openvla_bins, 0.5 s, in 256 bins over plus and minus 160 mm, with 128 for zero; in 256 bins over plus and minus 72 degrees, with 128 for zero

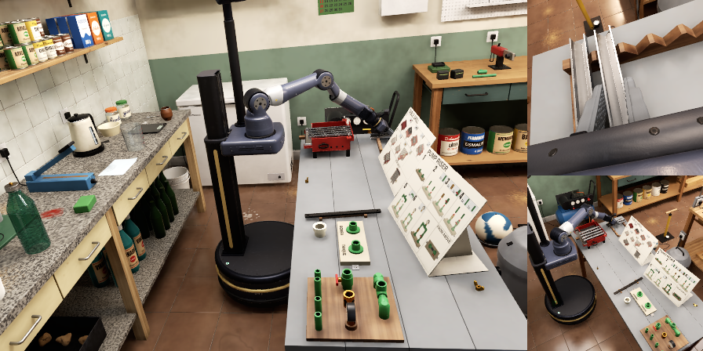R 741 -226 2279, 82 56 15, -14 45 -88, 24. Base. Camera 914, -10 -89 -44

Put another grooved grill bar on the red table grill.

127 118 123 128 128 128 0 128 128 128
